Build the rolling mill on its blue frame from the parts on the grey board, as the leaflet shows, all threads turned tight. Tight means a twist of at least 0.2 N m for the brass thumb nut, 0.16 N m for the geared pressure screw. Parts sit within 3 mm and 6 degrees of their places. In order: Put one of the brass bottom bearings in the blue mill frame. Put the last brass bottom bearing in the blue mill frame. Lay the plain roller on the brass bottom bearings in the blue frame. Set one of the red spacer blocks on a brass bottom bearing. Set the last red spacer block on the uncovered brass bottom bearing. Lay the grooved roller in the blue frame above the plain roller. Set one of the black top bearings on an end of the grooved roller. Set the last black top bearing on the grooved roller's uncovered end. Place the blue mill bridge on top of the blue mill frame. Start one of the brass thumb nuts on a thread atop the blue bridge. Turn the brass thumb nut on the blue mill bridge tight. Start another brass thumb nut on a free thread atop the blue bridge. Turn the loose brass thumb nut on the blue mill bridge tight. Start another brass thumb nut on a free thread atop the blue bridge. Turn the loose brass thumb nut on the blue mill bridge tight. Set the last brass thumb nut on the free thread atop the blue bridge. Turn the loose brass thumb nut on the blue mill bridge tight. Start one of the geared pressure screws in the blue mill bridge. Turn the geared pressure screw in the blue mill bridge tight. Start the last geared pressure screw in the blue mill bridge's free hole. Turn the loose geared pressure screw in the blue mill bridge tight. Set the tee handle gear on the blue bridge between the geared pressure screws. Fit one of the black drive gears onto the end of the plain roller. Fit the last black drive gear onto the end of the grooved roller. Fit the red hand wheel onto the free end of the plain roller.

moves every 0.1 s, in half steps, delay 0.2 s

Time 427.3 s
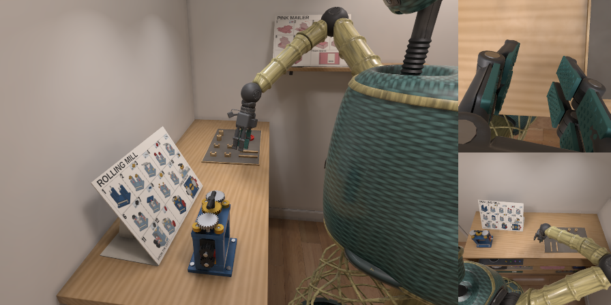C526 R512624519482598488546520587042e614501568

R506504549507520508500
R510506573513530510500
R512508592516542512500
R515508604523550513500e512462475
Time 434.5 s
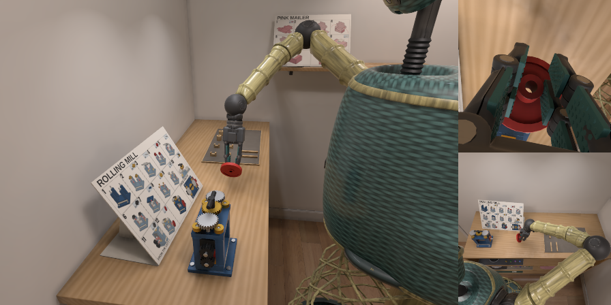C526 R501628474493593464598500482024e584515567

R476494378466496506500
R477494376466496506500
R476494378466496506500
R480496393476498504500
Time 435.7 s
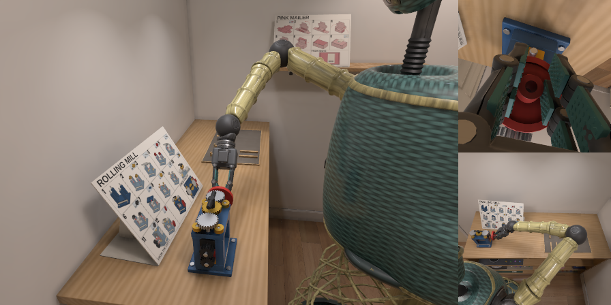C526 R492626429490575435599501486024e558532559

R498548499499500497500e486536502
R496562498
R497560496
R497546492
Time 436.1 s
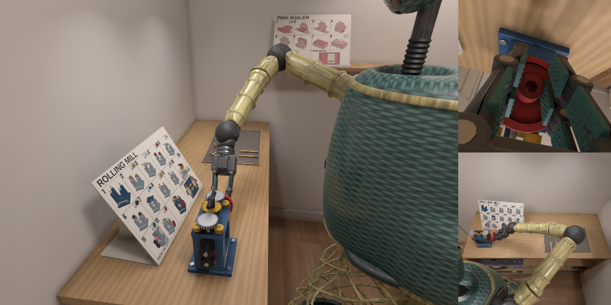C526 R492638429492575434599499486024e554538558

R498526486
R500510482
R499500484
R498498486
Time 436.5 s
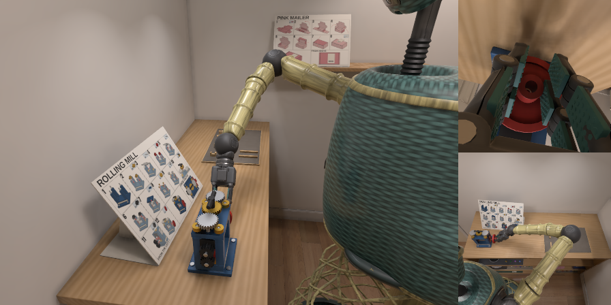C526 R491643426491575435599499486025e550541555

R498500490
R500500496
hold
hold
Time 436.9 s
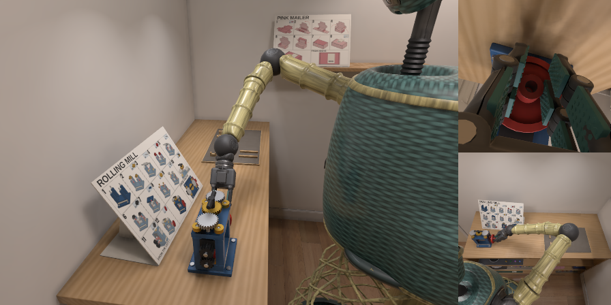C526 R491643424491575435599499486024e548540554

R499500493
R498500486
R498500481
R498500481
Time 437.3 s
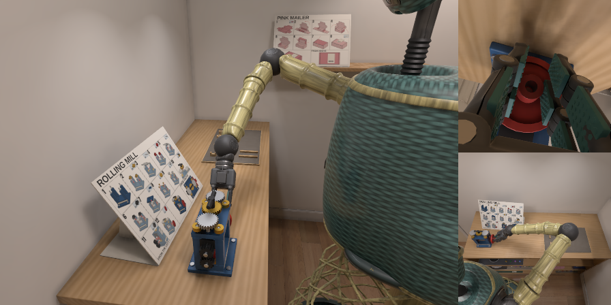C526 R491643423491575435599499486024e547539552

hold
hold
R501500498500498500500
hold
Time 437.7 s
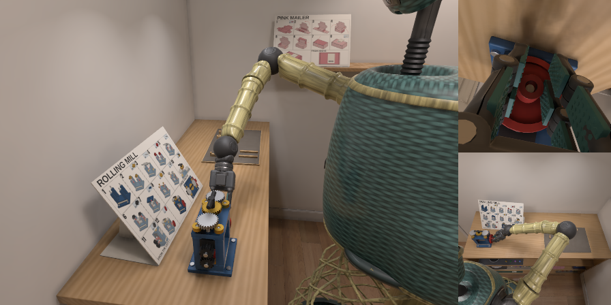C526 R491643421491575435599499486024e545538550

hold
hold
R501500498500500500511
hold
hold
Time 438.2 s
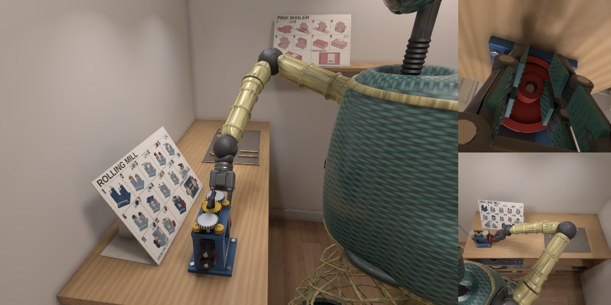C526 R491643421492575435599499486024e545539550

hold
hold
hold
R500492509
R502484519
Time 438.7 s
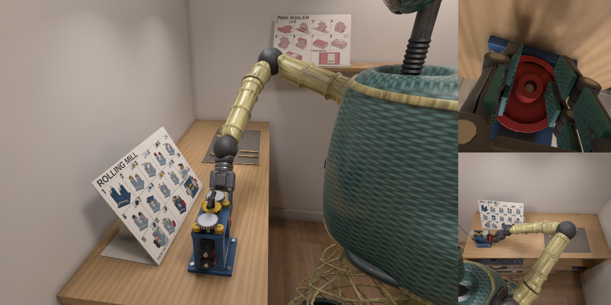C526 R491643420492575435599499487036e545539550

R504472533
R506464543
R507454550
R509446551
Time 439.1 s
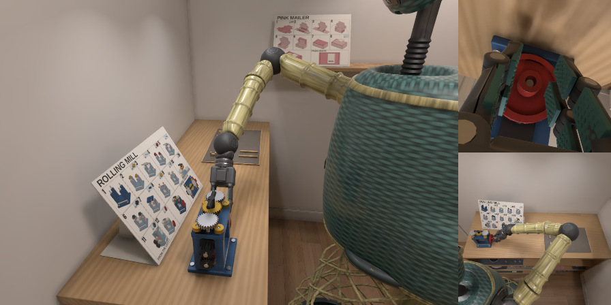C526 R491638426491575435599500486036e553538557

R507436554
R508430559
R507432556
R506440547
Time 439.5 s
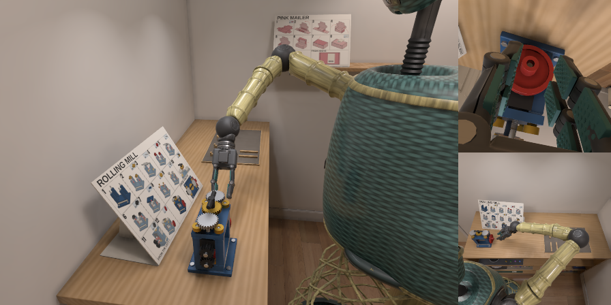C526 R493623440491575435599500486036e567536566

R505458531
R502474519
R500490509
hold
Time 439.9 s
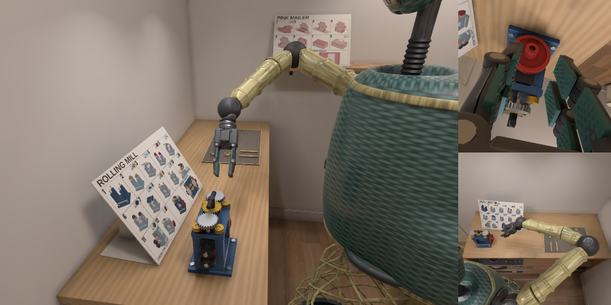C526 R494613448491575435599500486036e577534571

R501500498
R501500498
hold
hold
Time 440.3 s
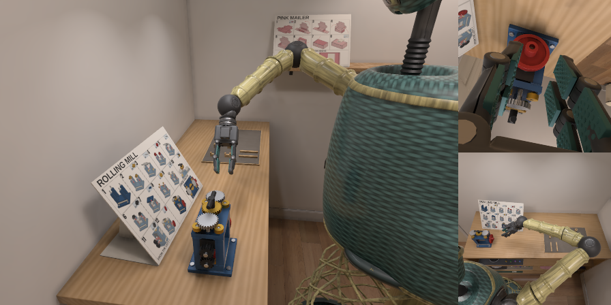C526 R494613448492575434599499486036e577534571

hold
hold
hold
hold
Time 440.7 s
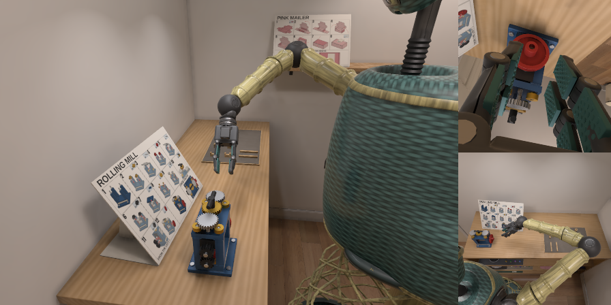C526 R495613448492575435599499486036e577534571

hold
hold
hold
hold
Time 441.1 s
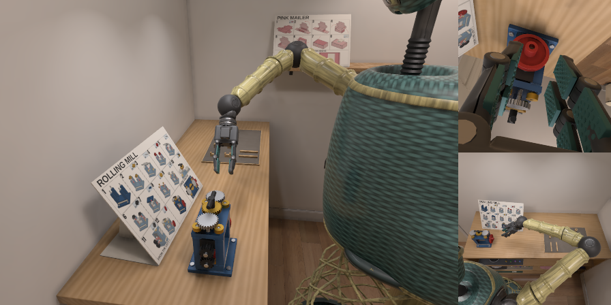C526 R495613448492575435599499486036e577534571

done
